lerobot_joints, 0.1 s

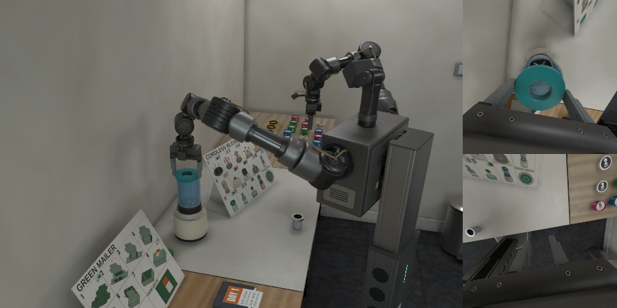R joints 139 42 -125 121 -73 30 -43, 442 -311 324, 0 0 -100, 44 -90 0, 36. L joints 124 31 -132 79 -72 33 -114, 598 361 288, 1 -2 -100, -92 -40 0, 93. Torso joints 743. Base. Camera -527 1480 1092, 57 -71 -42, -78 -63 0
{"right_j1.pos": 139.1, "right_j2.pos": 41.7, "right_j3.pos": -124.7, "right_j4.pos": 120.9, "right_j5.pos": -72.8, "right_j6.pos": 30.1, "right_j7.pos": -43.4, "right_grip.pos": 33, "left_j1.pos": 124.3, "left_j2.pos": 31.2, "left_j3.pos": -132.4, "left_j4.pos": 78.8, "left_j5.pos": -71.9, "left_j6.pos": 33.3, "left_j7.pos": -114.4, "left_grip.pos": 84, "t1.pos": 743.2, "forward.pos": 0.0, "left.pos": 0.0, "turn_left.pos": 0.0}

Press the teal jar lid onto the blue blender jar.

{"right_j1.pos": 139.1, "right_j2.pos": 41.7, "right_j3.pos": -124.7, "right_j4.pos": 121.0, "right_j5.pos": -72.8, "right_j6.pos": 30.1, "right_j7.pos": -43.4, "right_grip.pos": 33, "left_j1.pos": 123.8, "left_j2.pos": 32.6, "left_j3.pos": -130.7, "left_j4.pos": 79.3, "left_j5.pos": -70.4, "left_j6.pos": 33.3, "left_j7.pos": -113.4, "left_grip.pos": 75, "t1.pos": 743.2, "forward.pos": 0.0, "left.pos": 0.0, "turn_left.pos": 0.0}
